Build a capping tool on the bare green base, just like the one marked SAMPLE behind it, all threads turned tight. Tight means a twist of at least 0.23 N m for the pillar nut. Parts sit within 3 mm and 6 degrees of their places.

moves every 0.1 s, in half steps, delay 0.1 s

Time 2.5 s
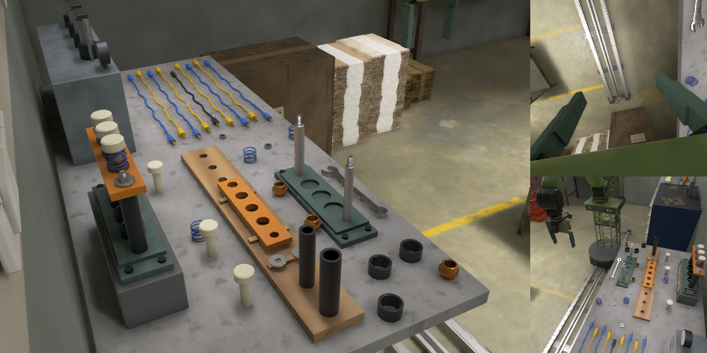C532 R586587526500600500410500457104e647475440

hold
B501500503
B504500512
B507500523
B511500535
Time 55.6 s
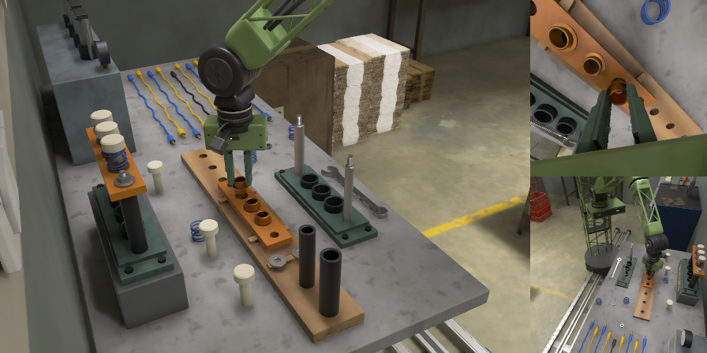C532 R483635456500600500400500508023e567501418

hold
R500500500
R500504500
R500508500
R500510500
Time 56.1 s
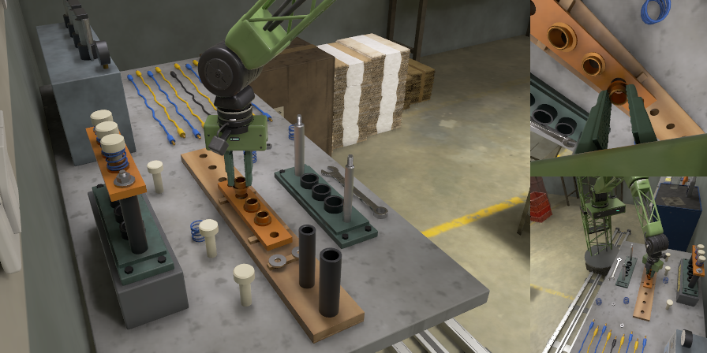C532 R483635456500600500400500508023e566501418

R500512500
R500512500
R500510500
R500510500
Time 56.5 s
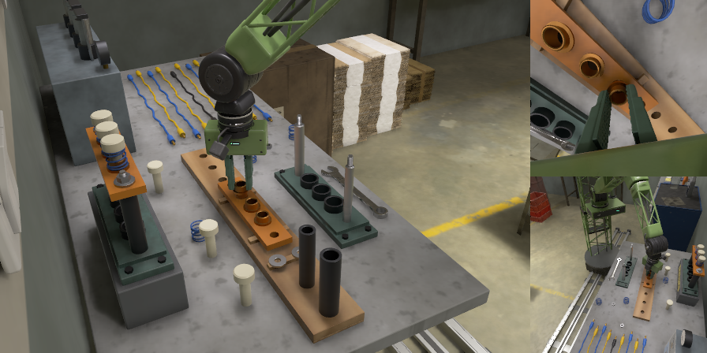C532 R483638456500600500400500508023e566503418

R500510500
R500510500
R500506500
hold
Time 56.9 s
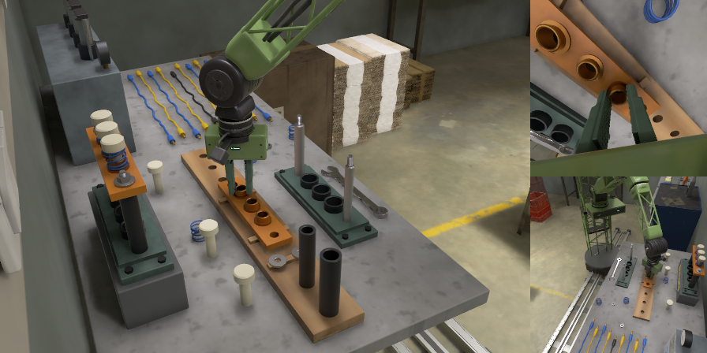C532 R483640456500600500400500508023e565504419

hold
R500500500500500500510
R500500500500500500509
hold
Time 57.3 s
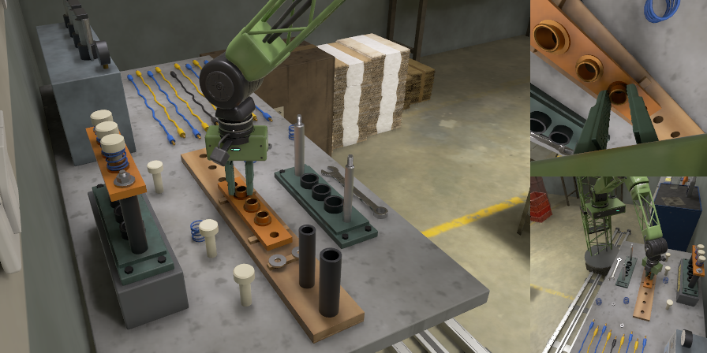C532 R483640456500600500400500508025e565504419

hold
R500498500500500500508
R500484500
R501466496
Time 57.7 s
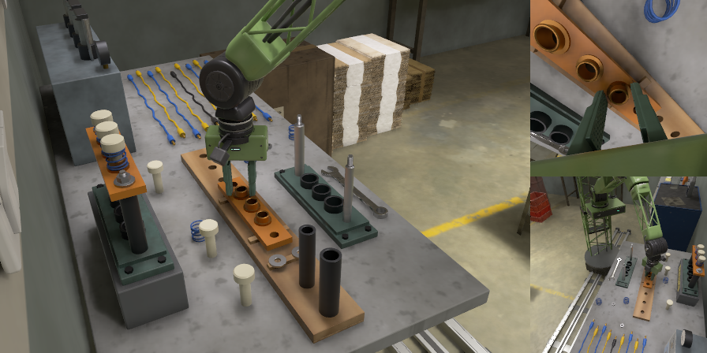C532 R483640456500600500400500508034e565504419

R508446483500496500500
R518434465501494499500
R529434442501494499500
R536444425500494500500
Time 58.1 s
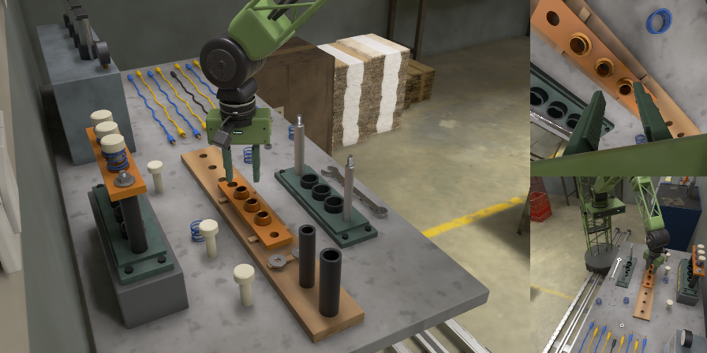C532 R486628451500600500400500506040e569496415

R542456416500492500500
R544462413500492500500
R544468410499494499500
R544472410499494499500
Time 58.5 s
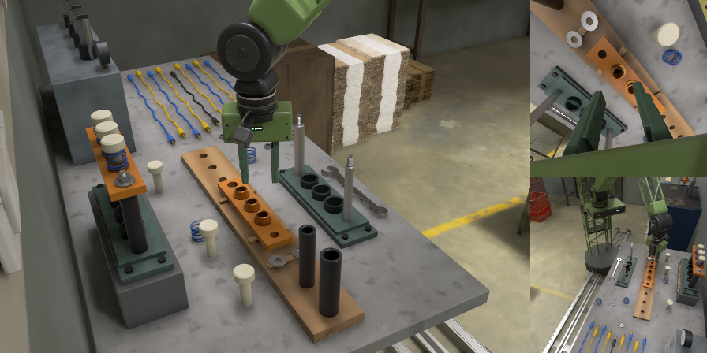C532 R494619435500600501400500501040e576481404

R544474410499492499500
R546474409500492500500
R543480412500494500500
R540488415499494499500
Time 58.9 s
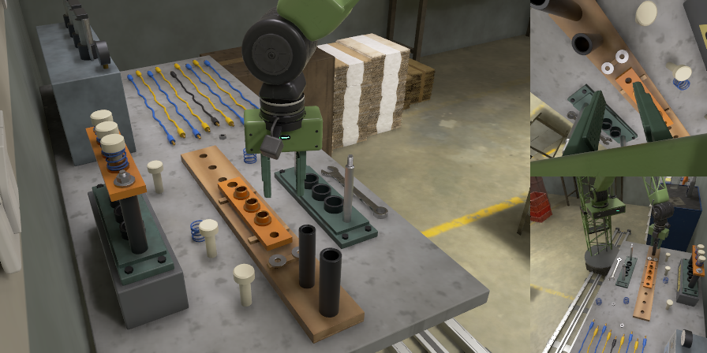C532 R505613413499600501400499495040e583470392

R534502431499494499500
R526514448
R516524471499498499500
R505526488
